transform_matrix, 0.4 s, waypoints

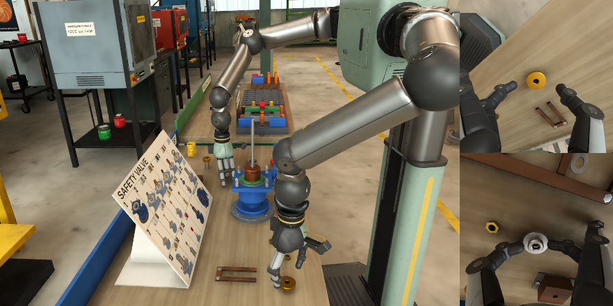R 534 -187 789, 0 0 -100, -18 98 1, 34, tips 0 -28 129, 23 90 139, 0 24 130, -23 90 139. L 417 420 830, 0 0 -100, 76 65 -1, 66, tips 0 43 145, 23 -103 129, 0 -40 146, -23 -103 129. Base. Camera 586 1058 1434, -6 -91 -40, -100 8 -4
right matrix: -0.984 -0.180 -0.003 0.534 -0.180 0.984 0.005 -0.187 0.002 0.005 -1.000 0.789; gripper: 0.034; thumb: 0.000 -0.028 0.129; index: 0.023 0.090 0.139; middle: 0.000 0.024 0.130; ring: -0.023 0.090 0.139
left matrix: -0.648 0.762 -0.003 0.417 0.762 0.648 -0.005 0.420 -0.002 -0.005 -1.000 0.830; gripper: 0.066; thumb: 0.000 0.043 0.145; index: 0.023 -0.103 0.129; middle: 0.000 -0.040 0.146; ring: -0.023 -0.103 0.129
base: 0.000 0.000 0.000

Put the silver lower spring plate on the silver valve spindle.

right matrix: -0.984 -0.181 -0.001 0.545 -0.181 0.984 0.000 -0.168 0.001 0.000 -1.000 0.859; gripper: 0.020; thumb: 0.000 -0.021 0.126; index: 0.023 0.093 0.138; middle: 0.000 0.013 0.126; ring: -0.023 0.093 0.138
left matrix: -0.651 0.759 -0.003 0.416 0.759 0.651 -0.006 0.420 -0.003 -0.006 -1.000 0.831; gripper: 0.065; index: 0.023 -0.102 0.129; ring: -0.023 -0.102 0.129
base: 0.000 0.000 0.001
